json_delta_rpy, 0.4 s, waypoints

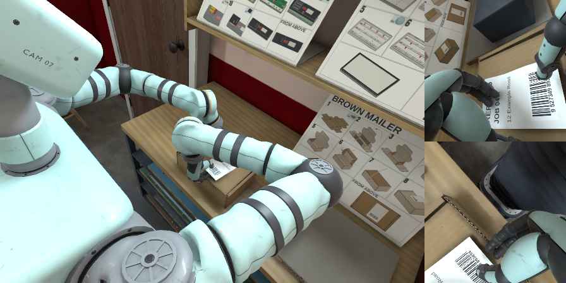R 367 -29 954, 75 0 -67, -67 0 -75, 18, tips 13 24 104, 17 55 105, 3 55 105. L 445 -2 942, -7 13 -99, -52 84 14, 57, tips 13 -5 105, 18 -76 105, 3 -73 105. Base. Camera 43 -311 1536, 52 45 -72, 71 -70 7

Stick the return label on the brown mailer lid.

{"right": {"position": {"x": -15.7, "y": -0.1, "z": 0.6}, "rotation": {"roll": 0.0, "pitch": 0.2, "yaw": 0.0}, "grip": 0.23, "thumb": {"thumb_x": 0.1, "thumb_y": 0.5, "thumb_z": 0.0}, "index": {"index_x": 0.0, "index_y": -0.1, "index_z": 0.0}, "middle": {"middle_x": 0.0, "middle_y": -0.1, "middle_z": 0.0}}, "left": {"position": {"x": 0.4, "y": 1.0, "z": -5.6}, "rotation": {"roll": 0.7, "pitch": 0.6, "yaw": 0.0}, "grip": 0.74, "thumb": {"thumb_x": 0.3, "thumb_y": -0.5, "thumb_z": 0.0}, "index": {"index_x": 0.0, "index_y": 1.0, "index_z": 1.0}, "middle": {"middle_x": 0.1, "middle_y": -5.9, "middle_z": 1.6}}, "base": {"forward": 0.1, "left": 0.0, "turn_left": 0.0}}
